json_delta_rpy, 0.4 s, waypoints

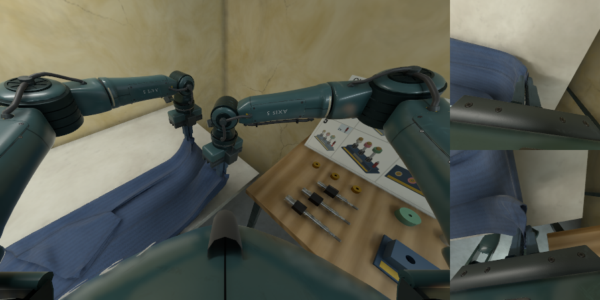R 400 12 911, -6 6 -100, 64 -76 -9, 6. L 570 147 911, -5 6 -100, 65 -75 -8, 4. Base. Head 0 46. Camera 110 0 1306, 70 0 -72, 0 -100 0

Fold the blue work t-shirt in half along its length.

{"right": {"position": {"x": -14.2, "y": 15.1, "z": 31.9}, "rotation": {"roll": -1.2, "pitch": -0.9, "yaw": 0.0}, "grip": 0.07}, "left": {"position": {"x": -13.9, "y": 16.4, "z": 32.3}, "rotation": {"roll": -1.3, "pitch": -0.9, "yaw": 0.0}, "grip": 0.01}, "head": {"pan": 0.0, "tilt": -0.1}}
